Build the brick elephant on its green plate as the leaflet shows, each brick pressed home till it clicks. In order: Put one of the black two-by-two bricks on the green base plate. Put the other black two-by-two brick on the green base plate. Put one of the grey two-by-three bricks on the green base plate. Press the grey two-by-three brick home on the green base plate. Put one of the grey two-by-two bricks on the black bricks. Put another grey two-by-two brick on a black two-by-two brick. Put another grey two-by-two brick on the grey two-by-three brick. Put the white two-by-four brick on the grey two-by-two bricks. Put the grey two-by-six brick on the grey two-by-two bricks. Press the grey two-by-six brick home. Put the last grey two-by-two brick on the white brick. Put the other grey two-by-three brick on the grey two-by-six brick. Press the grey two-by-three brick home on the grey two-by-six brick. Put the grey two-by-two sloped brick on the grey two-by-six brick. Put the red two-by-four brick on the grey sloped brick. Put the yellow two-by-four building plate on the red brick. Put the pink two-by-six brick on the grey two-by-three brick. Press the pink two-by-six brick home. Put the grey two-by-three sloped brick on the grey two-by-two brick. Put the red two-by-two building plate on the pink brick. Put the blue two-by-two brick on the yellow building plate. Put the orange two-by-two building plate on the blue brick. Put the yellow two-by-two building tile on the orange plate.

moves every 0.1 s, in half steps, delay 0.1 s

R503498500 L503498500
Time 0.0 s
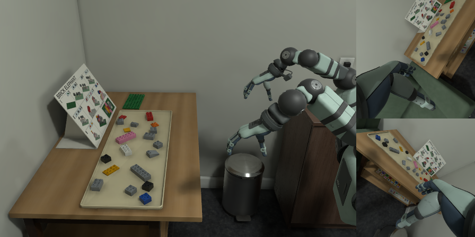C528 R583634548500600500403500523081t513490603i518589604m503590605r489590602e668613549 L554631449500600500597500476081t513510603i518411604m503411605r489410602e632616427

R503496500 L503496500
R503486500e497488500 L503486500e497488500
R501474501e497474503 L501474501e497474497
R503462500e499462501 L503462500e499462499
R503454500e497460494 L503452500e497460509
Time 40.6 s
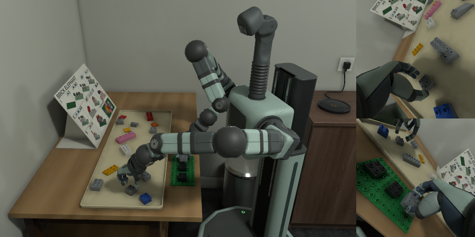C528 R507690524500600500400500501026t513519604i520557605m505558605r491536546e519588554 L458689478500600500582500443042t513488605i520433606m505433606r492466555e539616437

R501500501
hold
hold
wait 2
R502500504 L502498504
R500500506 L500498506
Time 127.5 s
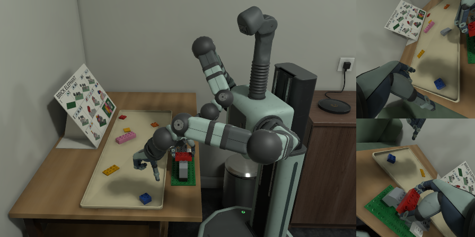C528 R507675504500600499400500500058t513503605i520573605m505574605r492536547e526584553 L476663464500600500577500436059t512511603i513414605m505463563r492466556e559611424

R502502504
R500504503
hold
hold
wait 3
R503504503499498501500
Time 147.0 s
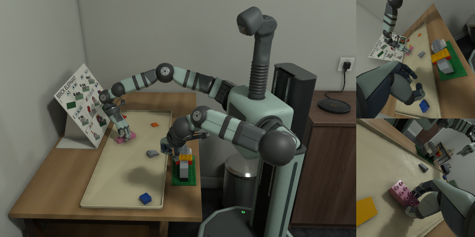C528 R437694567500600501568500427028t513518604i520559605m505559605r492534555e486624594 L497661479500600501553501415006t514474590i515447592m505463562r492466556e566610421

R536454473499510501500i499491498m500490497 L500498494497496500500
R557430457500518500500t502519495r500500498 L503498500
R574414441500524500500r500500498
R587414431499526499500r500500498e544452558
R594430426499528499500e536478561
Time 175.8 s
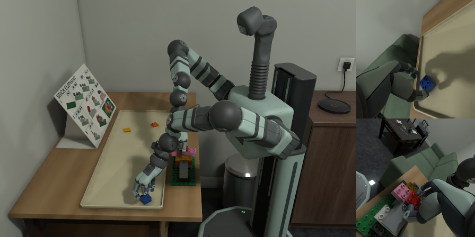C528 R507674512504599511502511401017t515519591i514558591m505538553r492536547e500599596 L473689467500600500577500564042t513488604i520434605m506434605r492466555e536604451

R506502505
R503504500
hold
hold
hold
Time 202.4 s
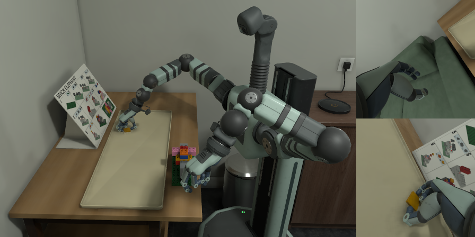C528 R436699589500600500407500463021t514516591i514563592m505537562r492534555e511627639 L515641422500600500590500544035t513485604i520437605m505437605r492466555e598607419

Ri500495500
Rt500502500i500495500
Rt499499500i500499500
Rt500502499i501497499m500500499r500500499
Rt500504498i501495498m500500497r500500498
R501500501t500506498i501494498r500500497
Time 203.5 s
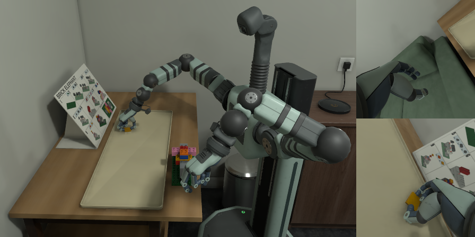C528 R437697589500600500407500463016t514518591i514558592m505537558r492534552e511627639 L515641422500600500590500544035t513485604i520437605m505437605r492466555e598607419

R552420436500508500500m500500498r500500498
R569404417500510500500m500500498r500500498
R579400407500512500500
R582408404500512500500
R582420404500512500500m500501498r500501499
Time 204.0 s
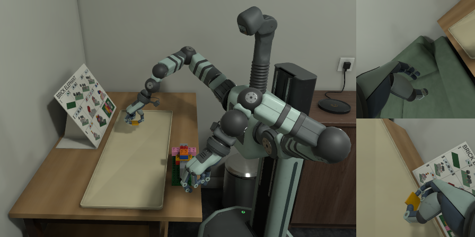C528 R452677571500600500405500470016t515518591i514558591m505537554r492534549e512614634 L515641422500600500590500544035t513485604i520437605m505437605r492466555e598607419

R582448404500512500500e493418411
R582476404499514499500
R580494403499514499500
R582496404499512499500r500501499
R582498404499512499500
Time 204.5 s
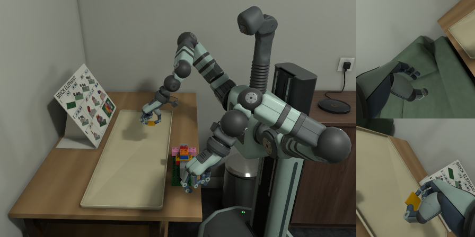C528 R474665545499600500402500482017t515518591i514558591m505538553r492535548e511592608 L515641422500600500590500544035t513485604i520437605m505437605r492466555e598607419

R582498404499512499500e523462370
R582498404499512499500e531474373
R580500405499512499500e541484377 L502498504
R576500413500512500500e544492388
R570498423500510500500
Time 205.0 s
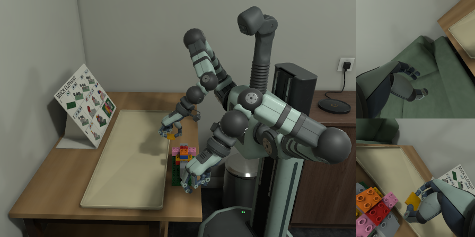C528 R496665518500600500400500493017t515518591i514558591m505538553r492535547e519581573 L515642422500600500590500544035t513485604i520437605m505437605r492466555e598607419

R549500445499508499500
R530502468
R514506488
R503510500499500501500
R500508503
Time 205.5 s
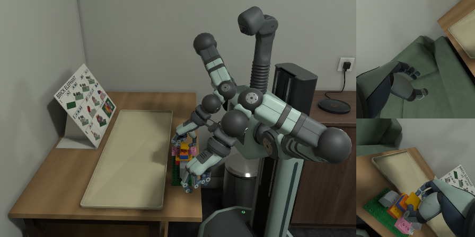C528 R508666504501600500400501499017t515518591i514558591m505538553r492535547e527582557 L516641422500600500590500544035t513485604i520437605m505437605r492466555e598607419

hold
hold
hold
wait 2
Rt499506497r500501500
R500500506
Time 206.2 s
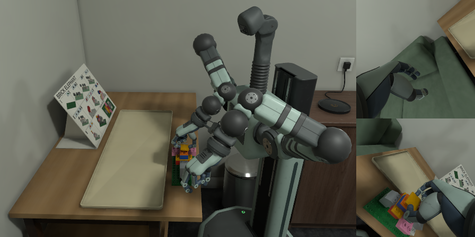C528 R508667504500600500400500499017t515518591i514558591m505538553r492536547e527582557 L515641422500600500590500544035t513485604i520437605m505437605r492466555e598607419

hold
hold
hold
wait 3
R499500501496502493500
R499502501491504486500
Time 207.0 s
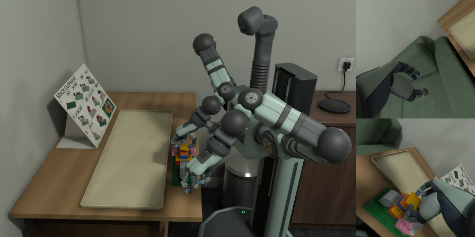C528 R508667505500600500400500499017t514519591i514558592m505538553r492536547e527582557 L515641422500600500590500544035t513485604i520437605m505437605r492466555e598607419

R497502503491504483500
R499504501492504485500
R500506500494502492500
R501510501
R504512501
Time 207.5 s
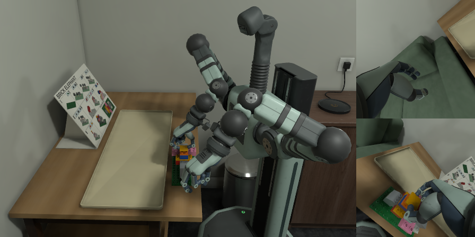C528 R507669504512599493401512502017t514519591i514558592m505538553r492536547e520584562 L515641422500600500590500544035t513485604i520437605m505437605r492466555e598607419

R504512501
R500506506
R496502507
R499502501
R501500496
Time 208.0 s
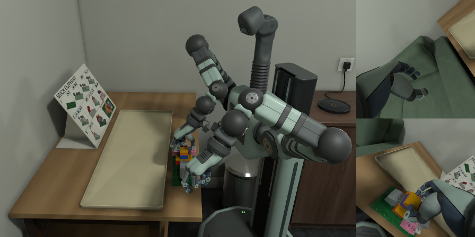C528 R507671504512599493401512501017t514519591i514558591m505538553r492536547e519584561 L516641422500600500590500544035t513485604i520437605m505437605r492466555e598607419

R506500500
R506500505
R500500508
R495500506
R499500501
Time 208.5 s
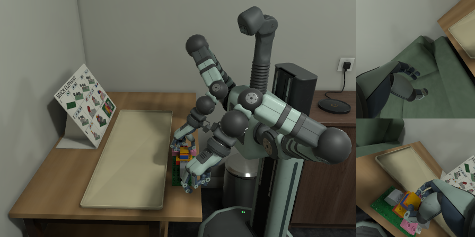C528 R508671504512599493401512501017t514519591i514558591m505538553r492536547e520584561 L516642422500600500590500544035t513485604i520437605m505437605r492466555e598607419

R506500497
R507502498
R501504501
hold
hold
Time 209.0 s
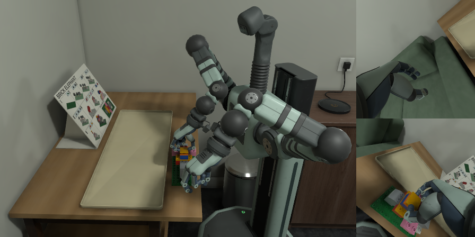C528 R507671504512599493401512501017t514519591i514558591m505538553r492536547e520584561 L516641422500600500590500544035t513485604i520437605m505437605r492466555e598607419

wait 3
R500502503t500503499i500496499
R500500503t501500500i500499500
Rt500499500i500501500
R500498503
Rt500498500i500502500
R502496504i500502500
R502492504t499497500i499503500
R500488503m500499504r500499504
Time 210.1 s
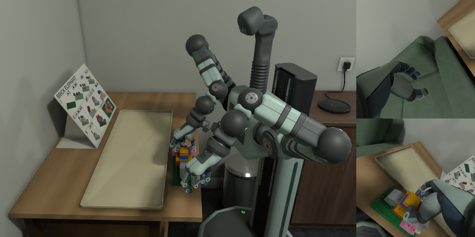C528 R507670504512599493401512501020t514517591i514561591m505538553r492536547e520584561 L515641422500600500590500544035t513485604i520437605m505437605r492466555e598607419

R501486501t500499500i500502500m500500505r500498505
R503486503502500504500t500503500i500498500m500499509r500498508
R502490504504498507500t501505500i501495500
R503496503504498507500t501505500
R503498503505498510500t501504500i501495500
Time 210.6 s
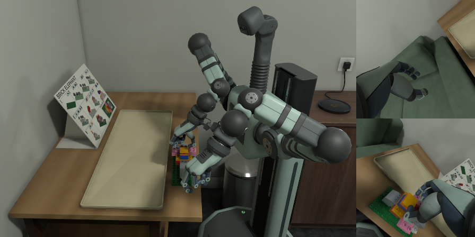C528 R507667504509599495400509501017t514518591i514559591m505537561r492534555e522583562 L516641422500600500590500544035t513485604i520437605m505437605r492466555e598607419

R502500504506498511500i500495500
R502500504506498508500t500502500i500495500
R502500504503498506500t500502500i500495500
R502500504502500504500t500503500i501495500
R502502504502500504500t500504500i500495500
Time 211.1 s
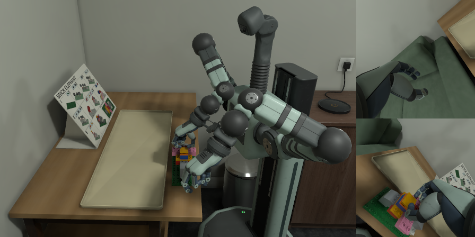C528 R507668505501600499400501499009t514522591i515552592m505537562r492534556e526582558 L516641422500600500590500544035t513485604i520437605m505437605r492466555e598607419

Rt500504500i500495500
R501502501t500504499i500495500
R501506501i501495500
R503510503t500503500i501495500
R502514504t500503500
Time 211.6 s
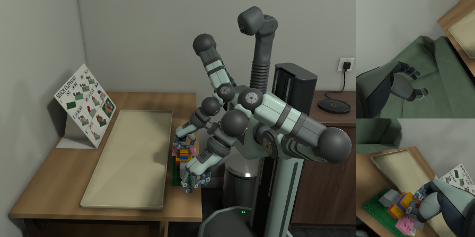C528 R507669505500600500400500499001t514528590i516545592m505537562r492534556e527582557 L515641422500600500590500544035t513485604i520437605m505437605r492466555e598607419

R500518503t500504500
R503522503t500504500e487514485
R503524503t500503501
Rt500503501
hold
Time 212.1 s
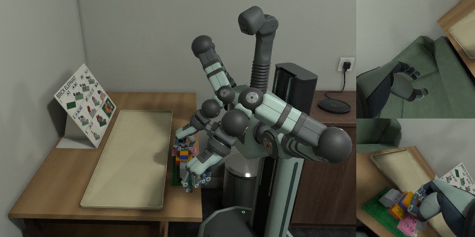C528 R507671505499600499400499500000t514532589i517542590m505537562r492534556e525584555 L516641422500600500590500544035t513485604i520437605m505437605r492466555e598607419

hold
Rt500502502
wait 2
R503502503t500495501i498509502 Lt500504500i500496500m500496500
R503486503t501491501i498514502 Lt500507500i500493500m500493500
R501480501t501489501i497515501 Lt500510500i500490500m500490500
R503478503t500495500i499506500 Lt500511500i500489500m500489500
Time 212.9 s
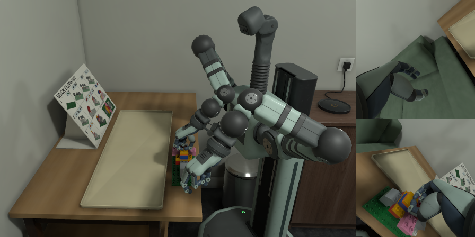C528 R507670505500600500400500499000t514530590i515549591m505537562r492534556e526583556 L515642422500600500590500544041t513487604i520434605m505434605r492466555e598607419

R503482503t500499500i500499500 Lt500512500i500489500m500488500
R500484503t500502500 Lt500512500i500490500m500488500
R500478503e517488511 Lt500512499i500491500m500488500
R500468503t500497500i500502500e530480517 Lt500510499i500493500m500490500
R503458506t499493500i499506500e528480520 Li500494499m500494500
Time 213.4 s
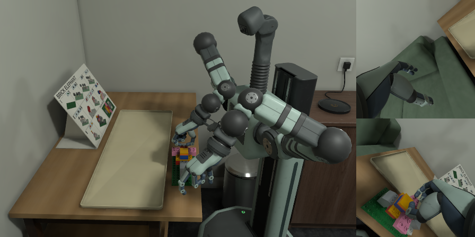C528 R507665505500600500400500499007t515526590i515554592m505537562r492534556e528581559 L515641422500600500590500544076t512505604i520417606m505416605r492466555e598607419

R503454511t499490500i499509500e519484526
R502460532t499490501i499511500
R502468557t499491501i499511500
R505464579t499489504i499511504
R507458592t499487508i499511508
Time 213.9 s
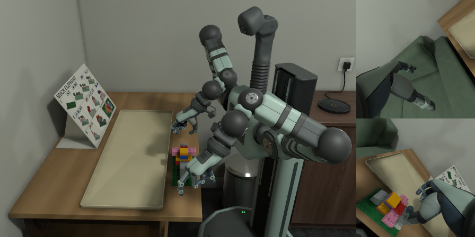C528 R508654511500600500400500499024t514514591i513566592m505537562r492534556e533576570 L515641422500600500590500544081t512511603i520411604m505410605r492466555e598607419

R509456596t499487511i499511511
R507458592t501488510i500508510
R505464579t502489505i500510505e510508589
R505470565t501491501i501508501e501514569
R503478547t499495499e496512548
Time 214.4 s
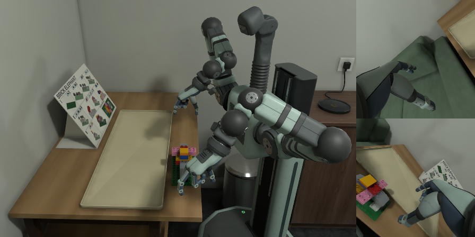C528 R509643535500600499400500499052t514495604i512583605m505537562r492534556e536575597 L516641422500600500590500544081t512511603i520411604m505410605r492466555e598607419

R501486531t499497499e495508528
R502494516e496504513
R503498506
hold
hold
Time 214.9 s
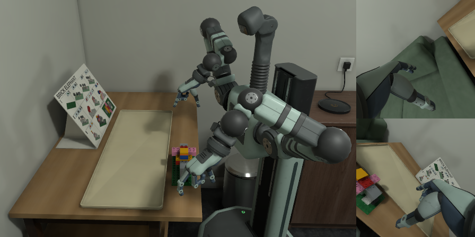C528 R509640543500600500400500499059t513490603i513587604m505537562r492534556e536577605 L515641422500600500590500544081t512511603i520411604m505410605r492466555e598607419

hold
hold
hold
hold
hold
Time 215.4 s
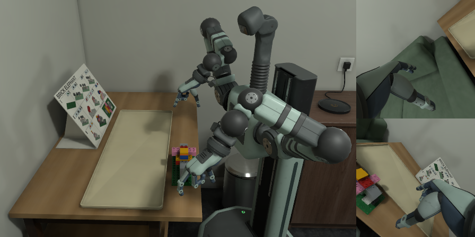C528 R509640542500600500400500500059t513490603i513587604m505537562r492534556e536577605 L515641422500600500590500544081t512511603i520411604m505410605r492466555e598607419

hold
hold
hold
